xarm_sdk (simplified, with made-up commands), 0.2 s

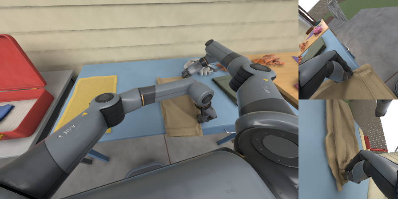R 644 -437 857, 47 18 -87, -36 93 0, 0, tips 16 39 124, 24 52 125, 6 50 126, -13 48 121. L 292 -348 849, 3 14 -99, 21 97 14, 0, tips 12 -43 123, 23 -44 123, 6 -53 126, -13 -48 121. Base. Head -14 52. Camera 123 -19 1346, 60 -15 -78, -25 -97 0
right.set_servo_cartesian([644.3, -436.9, 857.2, 180.0, 29.9, -159.0])
right.set_gripper_position(0)
right.move_thumb(16.4, 39.3, 123.8)
right.move_index(23.9, 52.1, 125.2)
right.move_middle(5.6, 49.9, 125.9)
right.move_ring(-12.6, 47.7, 121.2)
left.set_servo_cartesian([292.2, -347.8, 849.2, 171.8, 0.0, 167.8])
left.set_gripper_position(0)
left.move_thumb(12.4, -43.0, 123.0)
left.move_index(23.2, -44.1, 122.6)
left.move_middle(5.6, -52.7, 126.5)
left.move_ring(-12.7, -48.2, 121.1)
base.move(0.0, 0.0, 0.0)
head.move(-14.3, 51.6)

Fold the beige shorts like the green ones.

right.set_servo_cartesian([643.7, -436.8, 856.8, 179.7, 29.7, -159.1])
right.move_thumb(21.1, 68.8, 110.5)
right.move_index(22.9, 34.9, 117.2)
right.move_middle(5.6, 38.9, 119.9)
right.move_ring(-13.2, 47.6, 121.2)
left.set_servo_cartesian([292.3, -348.1, 848.9, 171.9, 0.0, 167.8])
left.move_thumb(20.5, -70.6, 109.9)
left.move_index(21.8, -31.8, 116.5)
left.move_middle(5.6, -40.7, 120.5)
left.move_ring(-12.2, -48.3, 121.3)
base.move(-0.1, 0.0, 0.0)
